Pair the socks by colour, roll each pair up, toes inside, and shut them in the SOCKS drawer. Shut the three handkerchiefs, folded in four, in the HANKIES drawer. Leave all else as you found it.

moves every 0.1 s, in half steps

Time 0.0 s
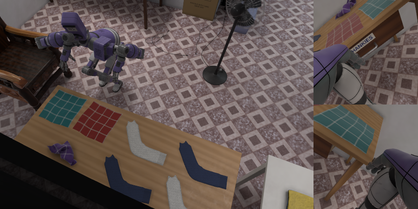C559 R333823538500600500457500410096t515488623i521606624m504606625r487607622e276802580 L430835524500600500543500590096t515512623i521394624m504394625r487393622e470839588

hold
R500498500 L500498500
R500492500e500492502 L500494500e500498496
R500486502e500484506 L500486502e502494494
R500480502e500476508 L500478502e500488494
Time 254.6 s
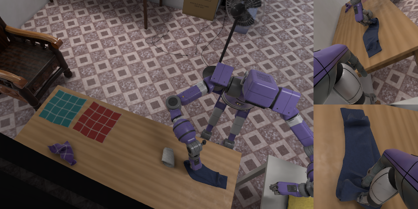C559 R568833345483592535540538417006t514528626i523548625m506550625r490543556e536775416 L674802299500600499598500483024t515481624i515426625m507457574r490460566e734782348

R507508486527492514500i499495498e535486437
R508508485525492515500m500493497
R508508483525492515500
R509510482525492515500
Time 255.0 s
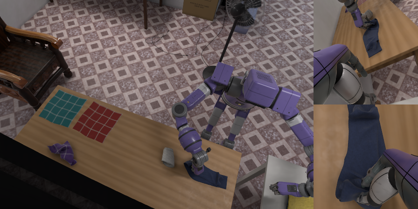C559 R569835342471581551540558429006t514527626i523547625m507550626r490543556e544773402 L674802299500600499598500483024t515481624i515426625m507457574r490460566e734782348

R511508481524492513500t502522494
R513508481521490512500
R513508481517488512500
R513506481511490508500
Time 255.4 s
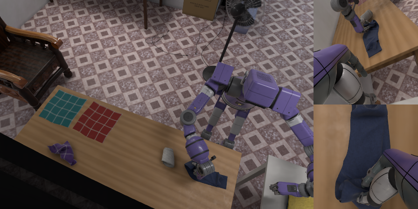C559 R571836339460569560538572443006t514527626i523547625m507550626r490543556e556773390 L674802299500600499598500483024t515481624i515426625m507457574r490460566e734782348

R510504484507492506500
R506502490504494505500
hold
hold
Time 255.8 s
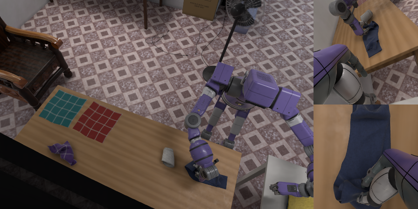C559 R572837336455565561538576447006t514527626i523547625m507550626r490543556e561773387 L674802299500600499598500483024t515481624i515426625m507457574r490460566e734782348

hold
R503502496500498500500
R506502495500496500500
R508502494502494499500
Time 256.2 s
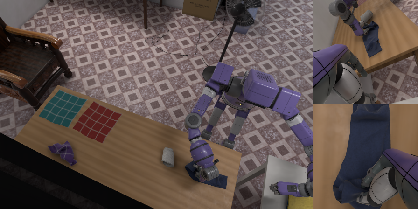C559 R573837336455565561539576448006t514527626i523547625m507550626r490543556e562773386 L674802299500600499598500483024t515481624i515426625m507457574r490460566e734782348

R507500492503494501500
R508500494501494502500
R508500494500494500500
R505502496500496500500
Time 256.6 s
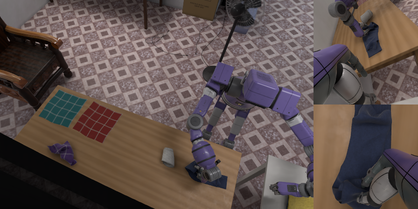C559 R574837334452565559541576450006t514527626i523547625m507550626r490543556e564773385 L674802299500600499598500483024t515481624i515426625m507457574r490460566e734782348

hold
hold
hold
R502498499t502520495i499498499m499495497r500500501
R503496496t502512497i501506501m499504499r500499504
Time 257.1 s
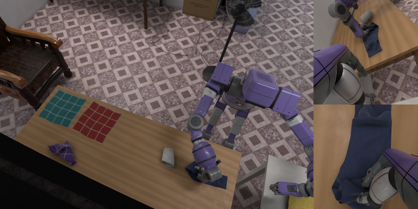C559 R575837334451565559541576450006t514527626i523548625m507550625r490543556e565773384 L674802299500600499598500483024t515481624i515426625m507457574r490460566e734782348

R504494494t501503498i501515502m499514500r500499505
R505494496t501499499i501515501m500516500r500497507
R505496496t501496499i500516499m500513500r500498507
R503496496i500510498m500506500
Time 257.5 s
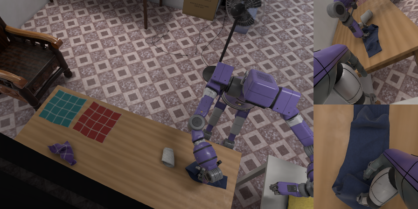C559 R576836333451565559541576450024t515527624i524566626m506567625r490540565e566773383 L674802299500600499598500483024t515481624i515426625m507457574r490460566e734782348

Rt500499500i500504499m500501500
Ri500499500
Rm500499500
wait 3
R512498488t500498500i500502500m500502500
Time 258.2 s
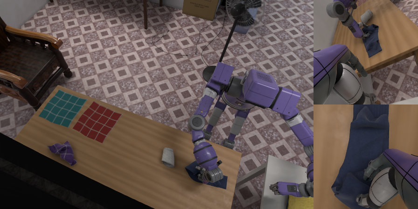C559 R576836332451565559541576450025t515527625i524567626m506567625r490540566e566773383 L674802299500600499598500483024t515481624i515426625m507457574r490460566e734782348

R524494475t500492500i500508500m500508500
R527484472496500495500t500488500i500512500m500512500
R522476476489500490500
R515470484482500486500
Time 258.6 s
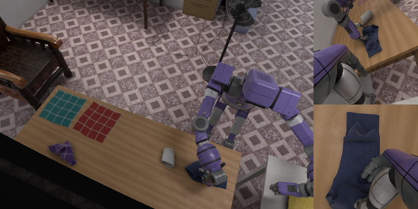C559 R581832327455570555545571446048t515516625i524578626m506579625r490540566e571771381 L674802299500600499598500483024t515481624i515426625m507457574r490460566e734782348

R507464492479500483500
R500466500476502482500e437484534
R495472504476504482500
R491476509478506482500
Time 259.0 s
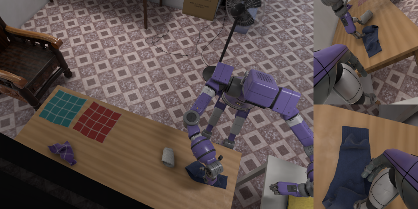C559 R582825326465584542552554434050t515515625i524579626m506579625r490540566e558768387 L674802299500600499598500483024t515481624i515426625m507457574r490460566e734782348

R488478512478506482500
R485480516478506482500
R485482516478506482500
R484486517478506482500
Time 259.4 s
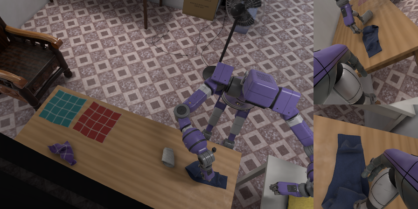C559 R579821329479594527555534424050t515515625i524579626m506579625r490540566e546770399 L674802299500600499598500483024t515481624i515426625m507457574r490460566e734782348

R484490517478504482500
R484494518476504482500
R484498518476504482500
R484500518476504482500
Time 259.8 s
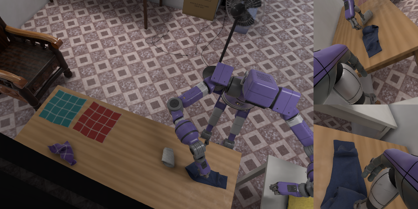C559 R576820332493599510556512418050t515515625i524579626m506579625r490540566e537774412 L674802299500600499598500483024t515481624i515426625m507457574r490460566e734782348

R484502517477502484500
R484502518477502484500
R484502518476502482500
R483502521474502483500
